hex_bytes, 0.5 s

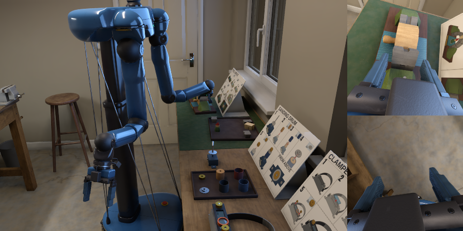R -311 684 874, -14 91 -40, -95 0 33, 94. L 206 661 2038, -8 62 78, 100 0 10, 66. Base. Camera 765, -1 37 93, 100 3 0

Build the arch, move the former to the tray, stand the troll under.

80080080080080080000054E8E243C67462BABA430800800800
